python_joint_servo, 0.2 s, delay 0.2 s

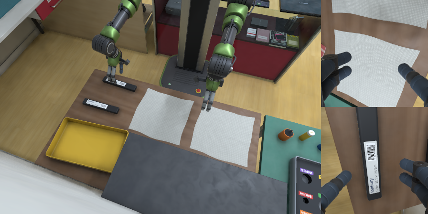R joints 10 29 50 -3 -106 -7, 604 -313 75, 23 -1 -97, 97 -5 23, 71, tips 0 -43 146, 12 45 147, -12 45 147. L joints -4 30 56 1 -103 4, 663 179 119, 39 0 -92, -92 0 -39, 69, tips 0 44 146, 12 -42 147, -12 -42 147. Torso joints 778. Base. Camera 1151 122 902, -45 -16 -88, -29 96 -2
right.servo_j([0.170, 0.513, 0.868, -0.055, -1.843, -0.125])
right.gripper.move(0.071)
right.move_thumb(0.000, -0.043, 0.146)
right.move_index(0.012, 0.045, 0.147)
right.move_middle(-0.012, 0.045, 0.147)
left.servo_j([-0.076, 0.523, 0.982, 0.019, -1.800, 0.078])
left.gripper.move(0.069)
left.move_thumb(0.000, 0.044, 0.146)
left.move_index(0.012, -0.042, 0.147)
left.move_middle(-0.012, -0.042, 0.147)
torso.move(0.778)
base.move(0.000, 0.000, 0.000)

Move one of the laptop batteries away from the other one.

right.servo_j([0.165, 0.500, 0.882, -0.054, -1.828, -0.115])
right.gripper.move(0.063)
right.move_thumb(0.000, -0.041, 0.146)
right.move_index(0.012, 0.043, 0.146)
right.move_middle(-0.012, 0.043, 0.146)
left.servo_j([-0.075, 0.491, 1.015, 0.021, -1.784, 0.077])
left.gripper.move(0.052)
left.move_thumb(0.000, 0.032, 0.144)
left.move_index(0.012, -0.031, 0.146)
left.move_middle(-0.012, -0.031, 0.146)
